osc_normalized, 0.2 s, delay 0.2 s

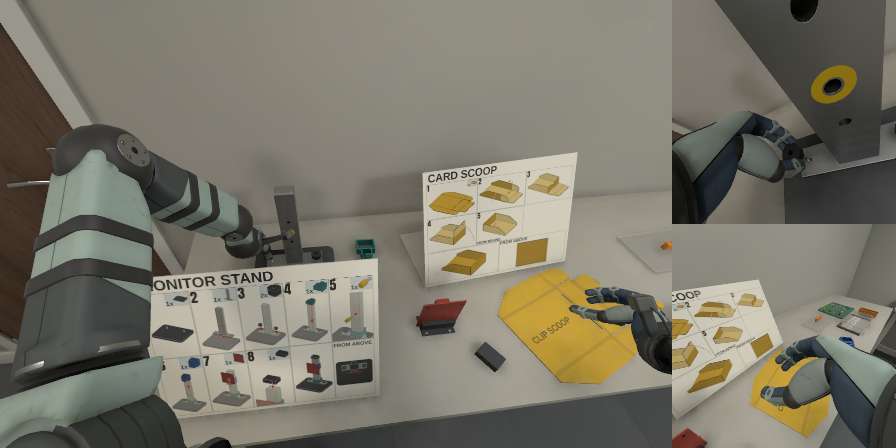R 537 -253 230, 41 58 -71, 80 -60 -2, 34, tips 13 16 105, 20 62 105, 5 62 105, -8 34 55. L 524 404 63, 19 -15 -97, -62 -78 0, 19, tips 13 -20 105, 20 -52 105, 5 -53 106, -8 -36 47. Base. Head 23 46. Camera 130 32 692, 64 28 -72, 40 -92 0

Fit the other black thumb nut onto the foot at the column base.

[0.000, 0.000, 0.000, 0.000, 0.000, 0.000, 0.15, 0.000, 0.000, 0.000, 0.000, 0.000, 0.000, 0.000, 0.000, 0.000, 0.000, 0.000, 0.000, 0.000, -0.004, -0.001, 0.000, 0.000, 0.000, 0.89, 0.000, 0.000, 0.000, 0.000, 0.000, 0.000, 0.000, 0.000, 0.000, 0.000, 0.000, 0.000, 0.000, 0.000, 0.000, 0.000, 0.000]
